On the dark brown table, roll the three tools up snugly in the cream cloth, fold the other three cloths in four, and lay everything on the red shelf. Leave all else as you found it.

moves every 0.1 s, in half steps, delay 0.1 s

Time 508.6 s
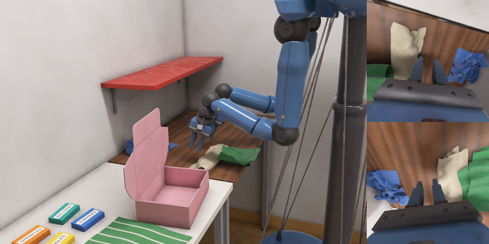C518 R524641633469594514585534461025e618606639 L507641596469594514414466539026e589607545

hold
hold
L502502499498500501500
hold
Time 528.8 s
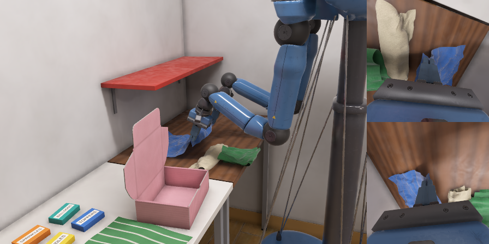C518 R532634665466593516584537461003e625609644 L505634607466593515416463539002e582609551

hold
hold
L500498500
R500494500e500494500 L502492499e502494499
R500482500e500482500 L500480500e502482499
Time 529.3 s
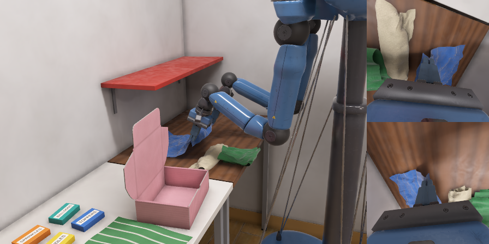C518 R532634665466593516584538461003e625609644 L505634607466593515416463539002e582609551

R500468500e500468500 L500468500e502468499
R502456499e500460500 L500458500e500460500
R502448499e496458502 L502448499e498458501
R500450500e496458500 L502448499e498458501
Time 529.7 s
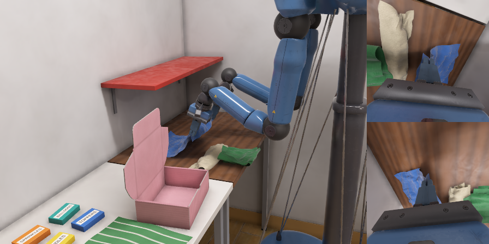C518 R532627665466593516584538461003e625603644 L505627607466593515416463539002e582603551

R500456500e498458501 L500456500e500458500
R500460500e500458500 L498460501e500458500
R500458500e500460500 L500458500e500460500
R500460500e500460500 L500462500e502460499
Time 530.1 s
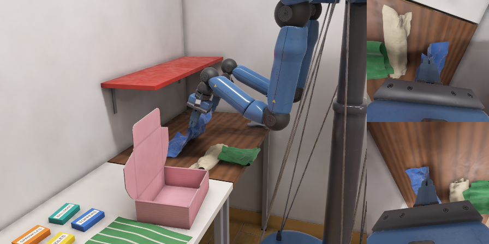C518 R532616665466593516584538461003e624593644 L505617607466593515416463539002e582593551

R500460500e500460500 L500460500e502460499
R502460499e502460499 L500460500e502460499
R502460499e502460499 L500460500e502460499
R500460500e500460500 L500460500e502460499
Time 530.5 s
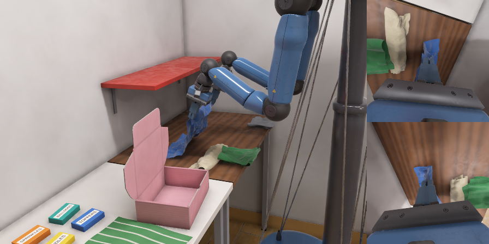C518 R532607665466593516584538461003e624584644 L505608607466593515416463539002e582584551

R500460500e500460500 L500460500e502460499
R500464500e502460499 L500464500e504460498
R500474500e506462499 L502474499e505462496
L502488499
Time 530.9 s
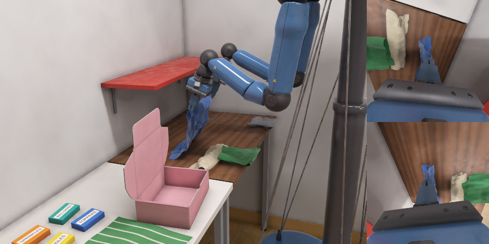C518 R532599665466593516584538461003e625575644 L505599607466593515416463539002e582575551

hold
hold
hold
hold
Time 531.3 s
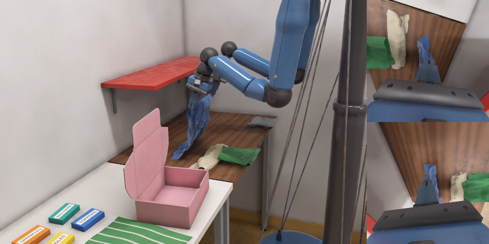C518 R532598665466593516584538461003e625573644 L505598607466593515416463539002e582573551

hold
hold
B500495500
B500485500
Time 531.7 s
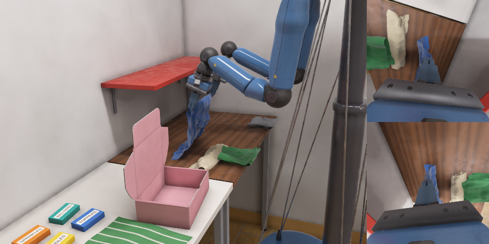C518 R532598665466593516584538461003e625573644 L505598607466593515416463539002e582573551

B499473500
B499463500
B499456500
B499451500
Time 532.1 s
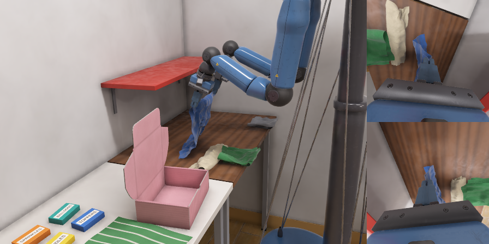C518 R536597673466593516584538462003e630573653 L509598615466593516416463539002e587573560

B499449500
B499451500
B499455500
B499461501
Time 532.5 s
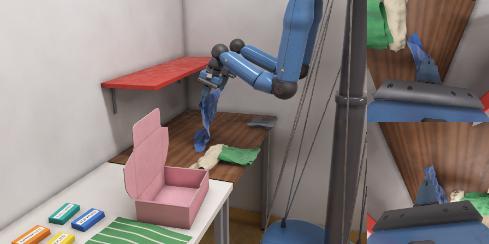C518 R547598697465593516584538461003e642573678 L521597640466593515416463540002e599573585

B499469501
B499479500
L498500495 B499490499
B494497500
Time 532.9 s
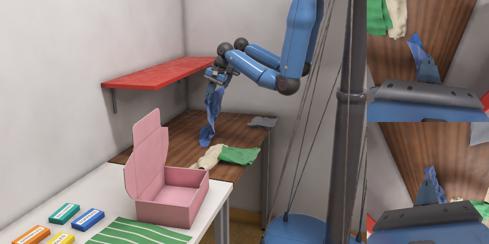C518 R553598708465593515584538461003e646573686 L526597650466593515416463539002e603573593

B481497500
B465493500
B455490500
B454490500
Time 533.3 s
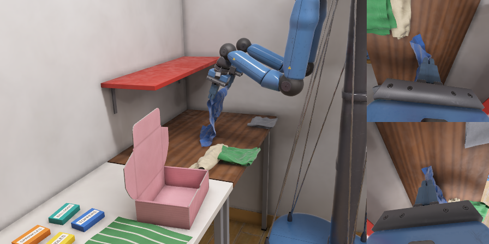C518 R558599705467593516585537461003e654573685 L531599648467593515416464539002e611573592

B463491499
B478494500
hold
hold
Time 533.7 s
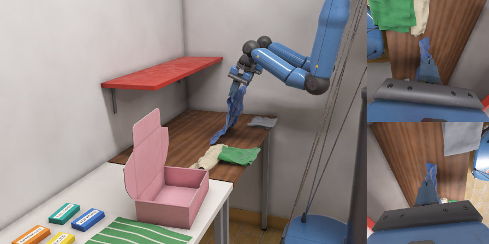C518 R581596702464592516583539461003e671573681 L554596644464592516417461539002e628573588

hold
hold
hold
hold
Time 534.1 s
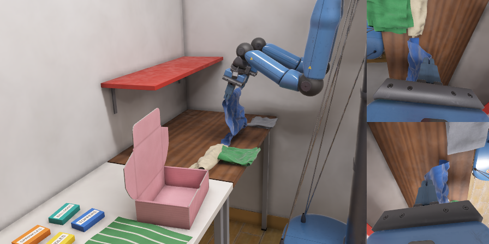C518 R573599703467593516585537461003e669573681 L547599645467593515416464539002e626573588

hold
hold
hold
hold
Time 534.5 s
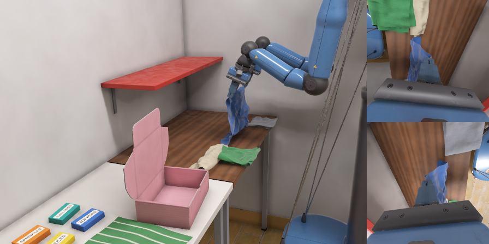C518 R577597702465592516584538461003e670573681 L551597644466593515416462539002e627573588

B500500500
hold
hold
hold
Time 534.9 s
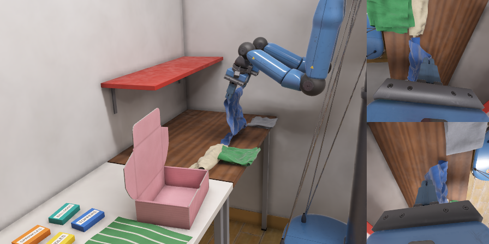C518 R576598702466593516584538461003e670573681 L549598645466593515416463539002e627573588

hold
hold
hold
hold
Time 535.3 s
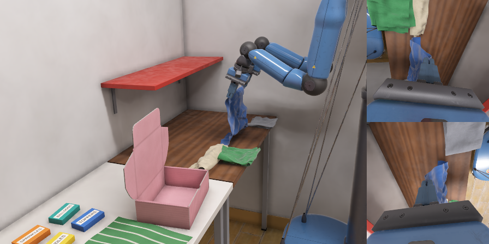C518 R577597702465593516584538461003e670573681 L550597645466593515416463539002e627573588

hold
R506498499 L506498499
R510496498 L510496498
R514496496 L514496496
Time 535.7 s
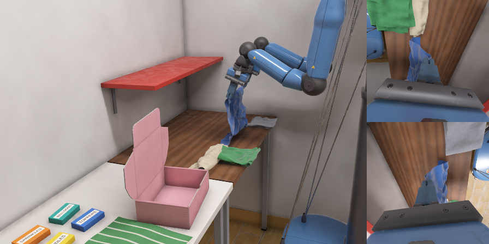C518 R577597702466593516584538461003e671573681 L551597644466593515416463539002e628573588

R517496494501500502500 L517496494501500502500
R521494493 L523494492
R525490493 L524490491501500502500
R527488492501500502500 L524488491
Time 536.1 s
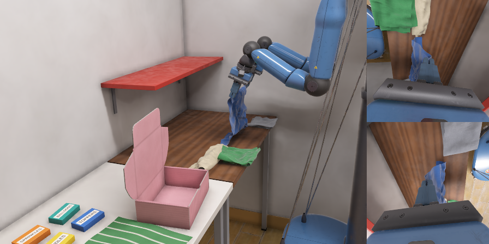C518 R580597701465592516584539462003e674573680 L554597643465592516416462539002e630573586

R525488493 L525488493501500502500
R523488494 L523488494
R522488494501500502500 L521488493503500501500
R519488494 L519488494
